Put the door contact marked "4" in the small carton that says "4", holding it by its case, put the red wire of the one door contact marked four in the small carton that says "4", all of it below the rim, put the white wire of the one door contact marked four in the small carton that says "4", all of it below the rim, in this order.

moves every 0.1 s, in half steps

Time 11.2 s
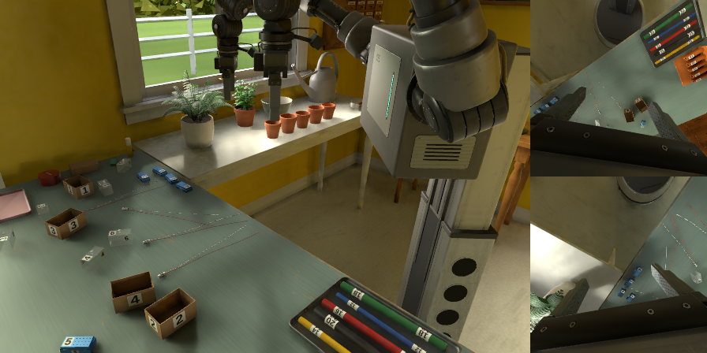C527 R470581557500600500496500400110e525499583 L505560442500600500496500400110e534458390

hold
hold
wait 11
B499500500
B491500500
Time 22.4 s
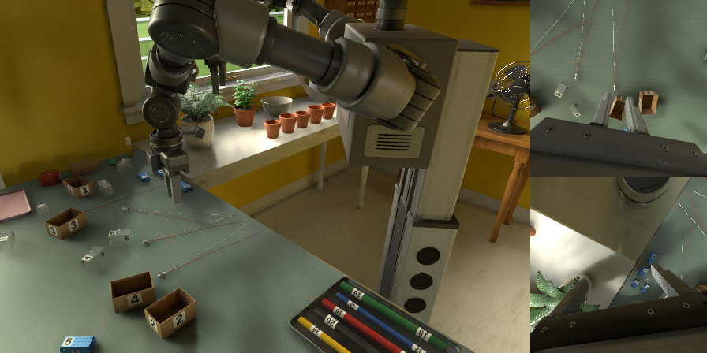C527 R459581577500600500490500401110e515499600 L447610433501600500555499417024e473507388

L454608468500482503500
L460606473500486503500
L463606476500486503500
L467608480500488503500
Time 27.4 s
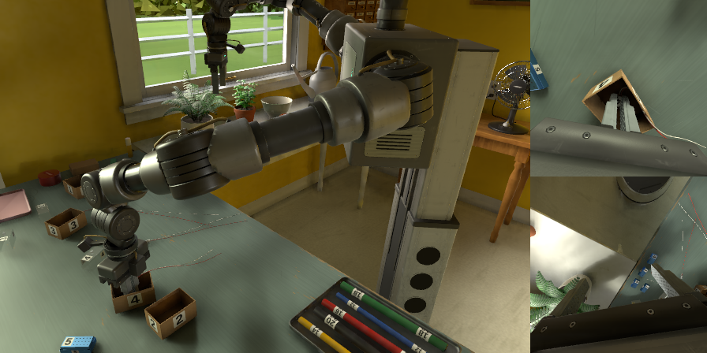C527 R459581577500600500490500401110e515499600 L423661406500600500527500596008e471563382

L503500503500376500500
L503502503500378500500
L502502504500376500500e503516503
L502502501500374500500
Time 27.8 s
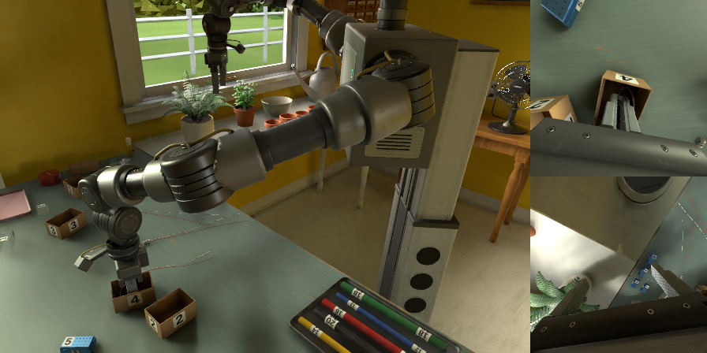C527 R460581577500600500490500401110e515499600 L423661407499600500456500590008e472568381

L502500501501376498500
L502502501501376498500
L500500500500376500500
L500502500500374500500
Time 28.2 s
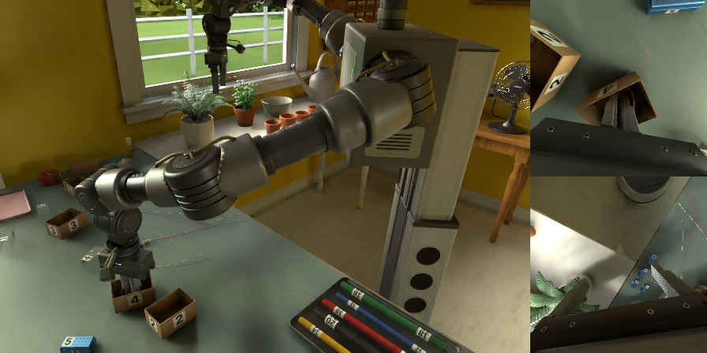C527 R460581577500600500490500401110e515499600 L423661407500600500404500528008e473572382

L500500500500376500500
L502502501501376498500e499504504
L500500500500376500500
L500500500500376500500e497494500
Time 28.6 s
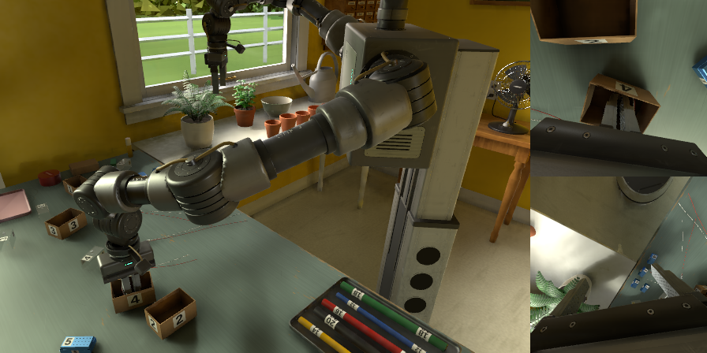C527 R460581577500600500490500401110e515499600 L423662407500600500420500439008e474573382

L500500500500376500500
L500500500500382500500e502502501
L503500500501402498500
L502500501500432500500
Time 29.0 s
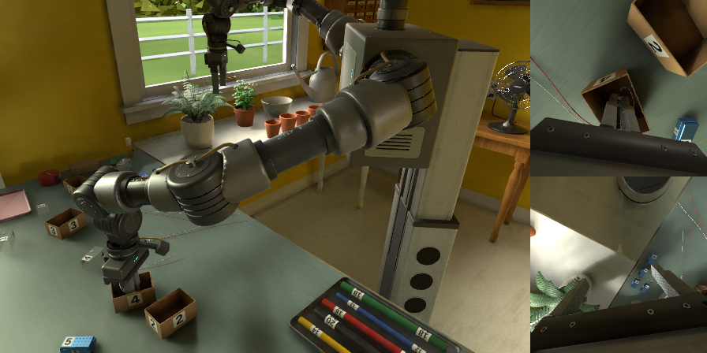C527 R460581577500600500490500401110e515499600 L423662407500600500485500401008e474574382

L500500500500464500500
L500500500
hold
hold
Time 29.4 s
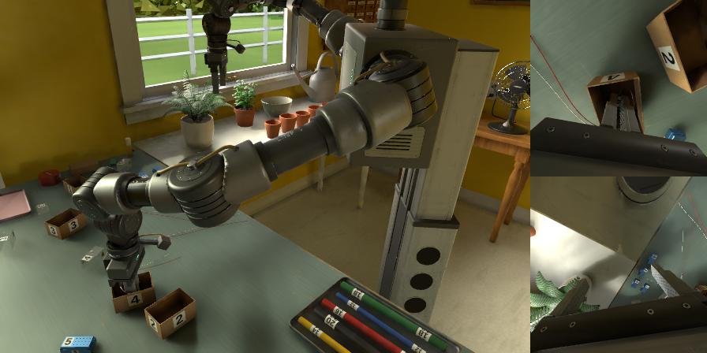C527 R460581577500600500490500401110e515499600 L423662407500600500501500400008e474575382

L500500500500500500510
L500500500500500500507
hold
hold
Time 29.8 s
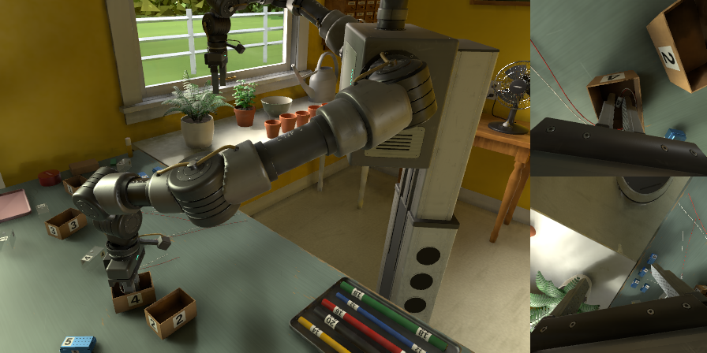C527 R460581577500600500490500401110e515499600 L423662407500600500501500400015e474575382

L500478500e496478489
L500438500500502500500e490448475
L504412514500498500500e485428474
L511412539500492500500e484428488
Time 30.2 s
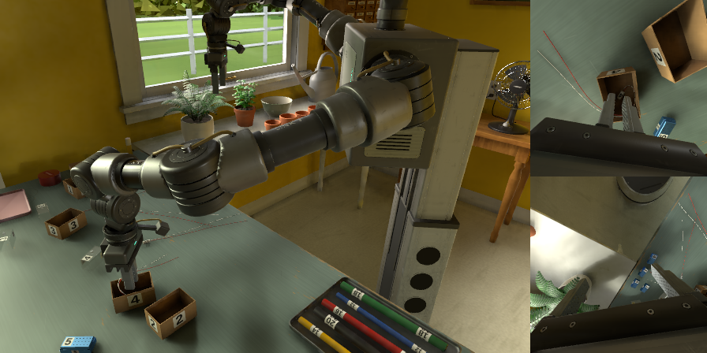C527 R460581577500600500490500401110e515499600 L424650409499600500502500400015e473567379

L519432572501486498500e480436514
L524452600501480498500e476448540
L527472603501478498500e475456550
L523486583500482500500e481470547
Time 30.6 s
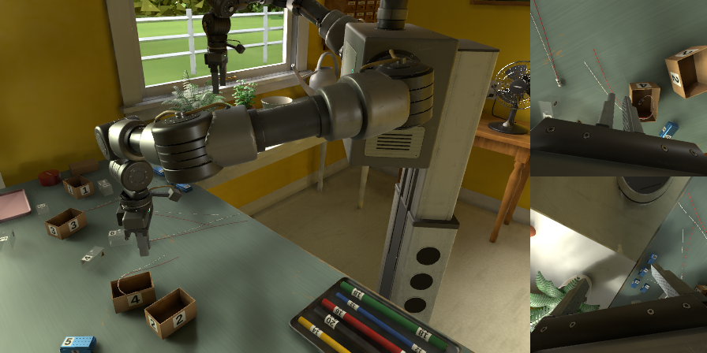C527 R460581577500600500490500401110e515499600 L428642426500600500515500401015e469556384

L513494549500488500500e489482531
L507498522e495492515
hold
hold
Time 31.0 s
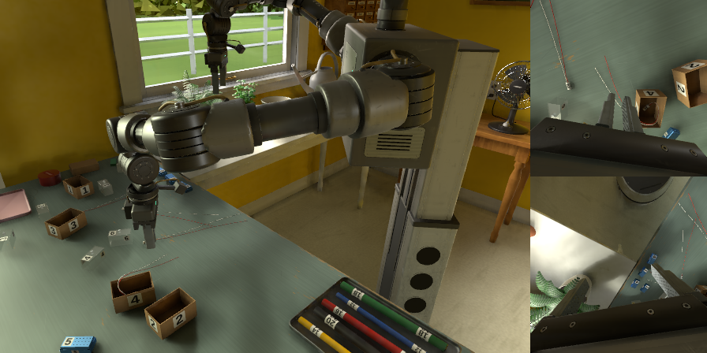C527 R460581577500600500490500401110e515499600 L430642431499600500518500402015e467554388

hold
L503514508500484500500
L508530518500466500500
L513540525500456500500
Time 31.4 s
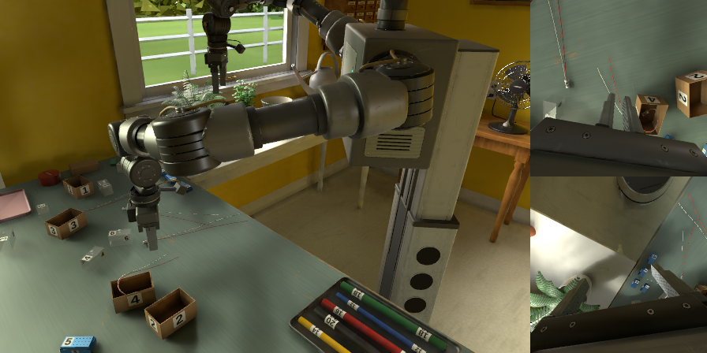C527 R460581577500600500490500401110e515499600 L431645433500600500532500405015e468556389

L512540526500454500500e506546521
L510540525500456500500e516574519
L511542518500466500500e520584517
L509546508500482500500
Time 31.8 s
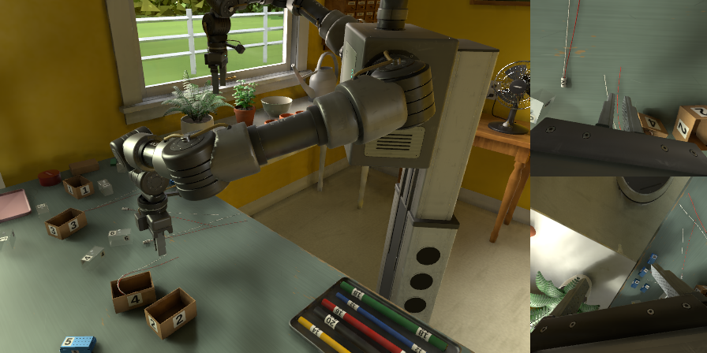C527 R460581577500600500490500401110e515499600 L433653437500600500555500417015e470569393

L504532501
L500516500
L500502503500500500500
hold
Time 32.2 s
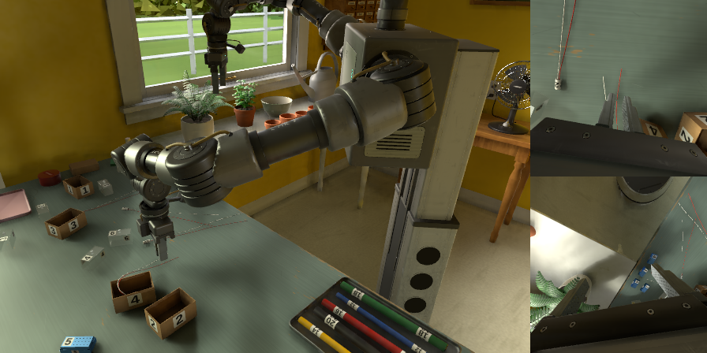C527 R460581577500600500490500401110e515499600 L433656437500600500556500417015e471572394

hold
L500520500
L499538502
L499540502
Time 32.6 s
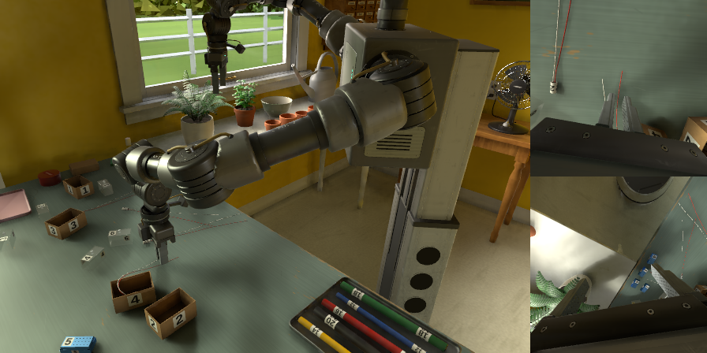C527 R460581577500600500490500401110e515499600 L433661438500600500556500417015e471574395

L499524502
L500510500
hold
hold
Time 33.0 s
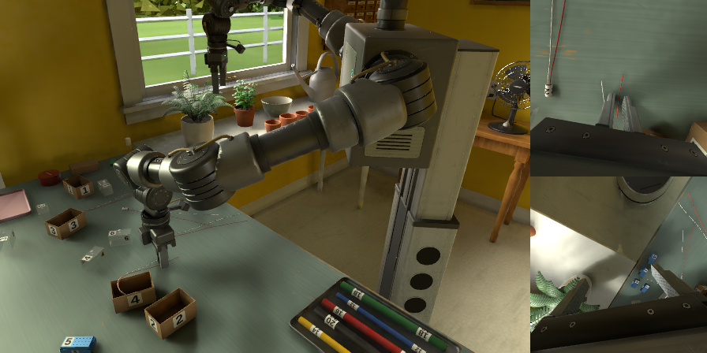C527 R460581577500600500490500401110e515499600 L433663438500600500556500417015e472576396

hold
hold
L500502500
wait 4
L500502500500500500485
hold
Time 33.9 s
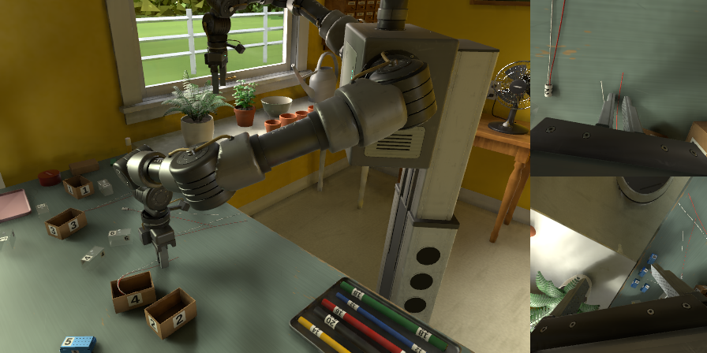C527 R460581577500600500490500401110e515499600 L433663438500600500556500417008e472576396

hold
L500502500
L501488496500516500500
L499464489500546500500e490466481
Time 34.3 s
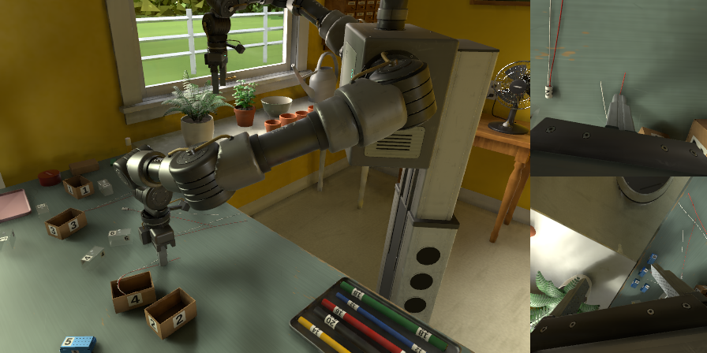C527 R460581577500600500490500401110e515499600 L433662437500600500551500414000e472575396

L501444477500580500500e483432464
L503440466500606500500e483412456
L510448458500620500500e485416456
L508454457500624500500e494426455
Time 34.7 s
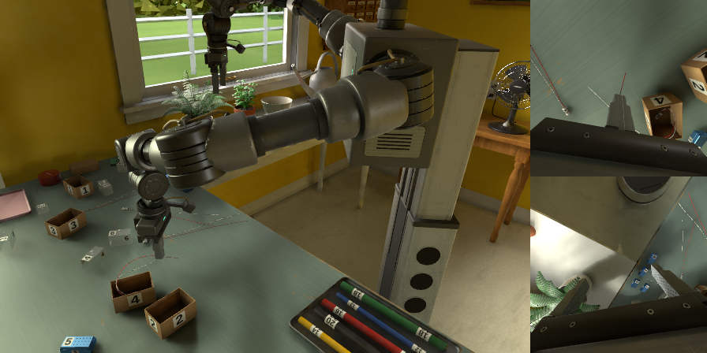C527 R460581577500600500490500401110e515499600 L434651431499600500483500402000e469561388

L508460454500624500500e500440455
L507466453500624500500e504448456
L507470453498626499500
L505474454498626499500
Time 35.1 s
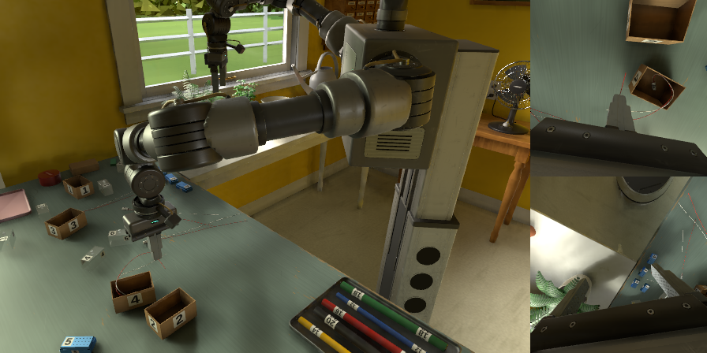C527 R460581577500600500490500401110e515499600 L435645422499600500415499447000e469550380

L504480456498624499500
L501486459500622500500
L496492459500624500500
L493496457500626500500
